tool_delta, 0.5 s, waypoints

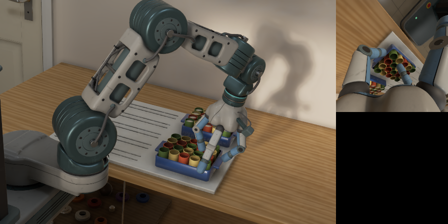R 182 659 1123, -17 98 8, -91 -18 37, 46, tips 0 -33 157, 124 0 138, 0 32 157, -124 0 138. Base. Camera 764, 4 44 90, 100 -9 0

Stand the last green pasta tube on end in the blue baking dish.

R535502447501501500504t500498500i500500501m500503500r500500501 B500500500
